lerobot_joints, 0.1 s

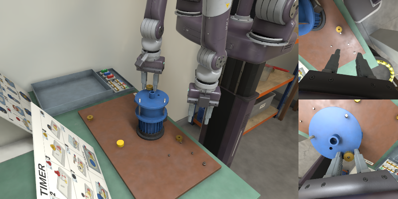R joints -26 24 50 89 -1 17 166, 365 -42 202, 0 0 -100, 65 -76 0, 34. L joints -2 38 30 121 -1 -9 48, 316 181 175, 1 0 -100, -72 70 -1, 44. Torso joints 937. Base. Camera 784 547 639, -48 -67 -57, -83 56 3
{"right_j1.pos": -25.9, "right_j2.pos": 24.1, "right_j3.pos": 50.1, "right_j4.pos": 89.2, "right_j5.pos": -0.7, "right_j6.pos": 16.7, "right_j7.pos": 165.9, "right_grip.pos": 36, "left_j1.pos": -1.8, "left_j2.pos": 38.5, "left_j3.pos": 29.6, "left_j4.pos": 120.7, "left_j5.pos": -0.5, "left_j6.pos": -9.2, "left_j7.pos": 48.2, "left_grip.pos": 47, "t1.pos": 937.0, "forward.pos": 0.0, "left.pos": 0.0, "turn_left.pos": 0.0}

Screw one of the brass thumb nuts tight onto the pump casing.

{"right_j1.pos": -25.9, "right_j2.pos": 24.1, "right_j3.pos": 49.9, "right_j4.pos": 89.5, "right_j5.pos": -0.9, "right_j6.pos": 16.6, "right_j7.pos": 144.6, "right_grip.pos": 36, "left_j1.pos": -1.8, "left_j2.pos": 38.5, "left_j3.pos": 29.6, "left_j4.pos": 120.7, "left_j5.pos": -0.5, "left_j6.pos": -9.3, "left_j7.pos": 48.2, "left_grip.pos": 47, "t1.pos": 937.0, "forward.pos": 0.2, "left.pos": 0.1, "turn_left.pos": 0.0}
